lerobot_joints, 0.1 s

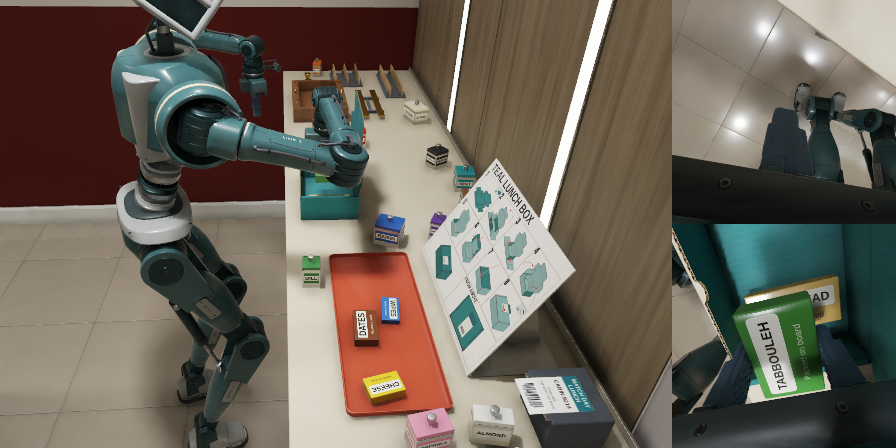R joints 74 25 -80 107 77 -98 10, 400 -56 939, -1 -1 -100, 94 -34 0, 55. L joints 80 85 -82 131 87 -88 46, 321 332 970, 1 0 -100, 0 -100 0, 0. Torso joints 417. Base. Camera -124 -1308 1678, 34 76 -56, 92 -40 2
{"right_j1.pos": 73.8, "right_j2.pos": 25.1, "right_j3.pos": -80.0, "right_j4.pos": 106.7, "right_j5.pos": 77.0, "right_j6.pos": -97.8, "right_j7.pos": 9.6, "right_grip.pos": 50, "left_j1.pos": 79.7, "left_j2.pos": 84.8, "left_j3.pos": -82.4, "left_j4.pos": 131.2, "left_j5.pos": 87.3, "left_j6.pos": -88.1, "left_j7.pos": 46.5, "left_grip.pos": 0, "t1.pos": 417.3, "forward.pos": 0.0, "left.pos": 0.0, "turn_left.pos": 0.0}

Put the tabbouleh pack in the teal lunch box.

{"right_j1.pos": 73.0, "right_j2.pos": 25.0, "right_j3.pos": -80.6, "right_j4.pos": 106.1, "right_j5.pos": 76.0, "right_j6.pos": -96.9, "right_j7.pos": 9.0, "right_grip.pos": 41, "left_j1.pos": 79.7, "left_j2.pos": 84.8, "left_j3.pos": -82.4, "left_j4.pos": 131.2, "left_j5.pos": 87.3, "left_j6.pos": -88.1, "left_j7.pos": 46.5, "left_grip.pos": 0, "t1.pos": 417.2, "forward.pos": 0.0, "left.pos": 0.3, "turn_left.pos": 0.0}
